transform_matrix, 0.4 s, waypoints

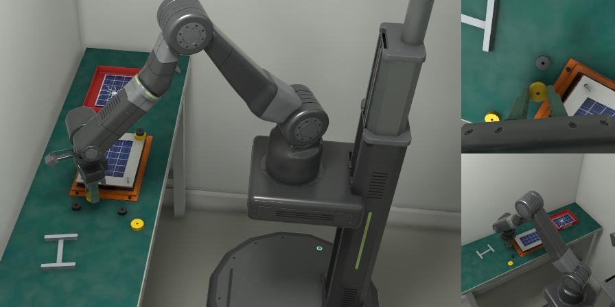R 568 151 50, 0 0 -100, 53 -85 0, 29. Base. Camera 167 1401 1376, 3 -74 -68, -100 -8 4
matrix: 0.849 0.529 0.002 0.568 0.529 -0.849 0.003 0.151 0.003 -0.002 -1.000 0.050; gripper: 0.029
base: 0.000 0.000 0.000

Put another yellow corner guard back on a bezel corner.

matrix: 0.497 0.868 -0.002 0.615 0.868 -0.497 0.003 0.103 0.001 -0.003 -1.000 0.075; gripper: 0.024
